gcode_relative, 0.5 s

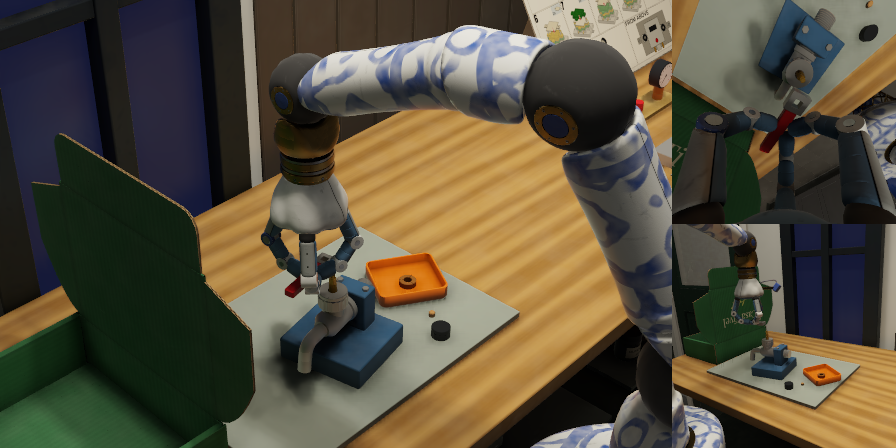R 499 32 169, -1 0 -100, -100 0 1, 11, tips 0 -17 132, 9 8 130, -9 8 130. Base. Camera -108 898 957, 46 -69 -56, -84 -55 -1

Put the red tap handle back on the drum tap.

G91 G1 X0.5 Y-11.9 Z-11.0 A0.0 B0.0 C0.0 S0.0
